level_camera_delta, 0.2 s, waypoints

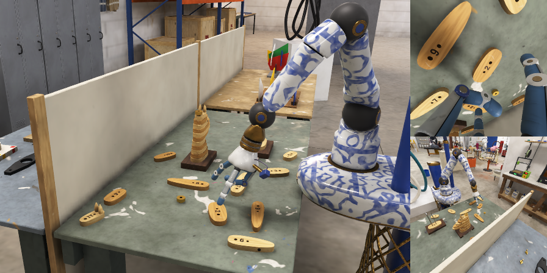R 92 553 1018, -30 95 -2, -95 -30 -8, 119, tips 0 27 99, 76 44 144, -76 44 144. Base. Camera 627, 1 35 94, 100 -3 0

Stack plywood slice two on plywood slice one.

R498511486499500500500t500500499i501499500m500500500 B500500500
